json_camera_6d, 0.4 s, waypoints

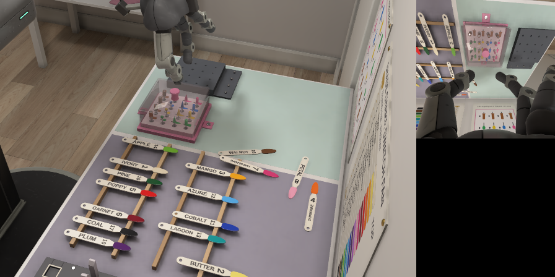R -55 -157 1025, 20 74 65, 28 -68 68, 45, tips 0 -36 176, 30 125 157, 0 33 178, -30 124 157. Base. Camera 739, 3 -73 -68
{"arm": {"position": [-0.055, -0.157, 1.025], "rotation": [-0.940, -0.041, 0.339, 0.276, -0.676, 0.683], "gripper": 0.045, "thumb": [0.000, -0.036, 0.176], "index": [0.030, 0.125, 0.157], "middle": [0.000, 0.033, 0.178], "ring": [-0.030, 0.124, 0.157]}, "base": [0.000, 0.000, 0.000]}

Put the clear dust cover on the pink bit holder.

{"arm": {"position": [-0.045, -0.166, 1.012], "rotation": [-0.940, -0.042, 0.338, 0.276, -0.675, 0.684], "gripper": 0.045, "thumb": [0.000, -0.036, 0.176], "index": [0.030, 0.124, 0.158], "middle": [0.000, 0.033, 0.178], "ring": [-0.030, 0.125, 0.157]}, "base": [0.000, 0.000, 0.000]}
